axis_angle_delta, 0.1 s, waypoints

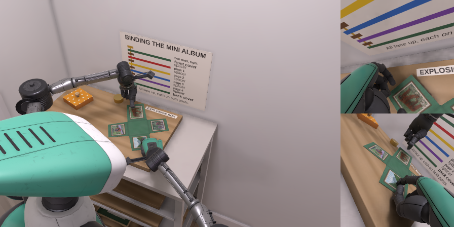R 462 198 14, 14 25 -96, 48 83 29, 0, tips 32 78 94, 29 110 121, 6 40 64, -10 38 59, -22 38 54. L 566 435 74, -11 -22 -97, -57 -78 24, 31, tips 15 -13 109, 16 -76 110, 6 -44 74, -10 -40 66, -21 -39 59. Base. Camera 15 -431 925, 50 56 -66, 76 -65 2

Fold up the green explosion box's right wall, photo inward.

right position: 0.3 -0.2 -0.9; rotation: -0.86 0.33 -0.39 2.1; thumb: 0.0 0.0 0.0; index: -0.3 -0.9 0.4; middle: 0.0 0.0 0.0; ring: 0.0 0.0 0.0; little: 0.0 0.0 0.0
left position: 0.5 0.4 -2.1; rotation: -0.28 0.60 0.75 3.4; gripper: 3.2; thumb: 0.0 0.1 0.0; index: -0.1 -0.4 0.0; middle: 0.0 0.0 0.0; ring: 0.0 0.0 0.0; little: 0.0 0.0 0.0
base: 0.0 0.0 0.0
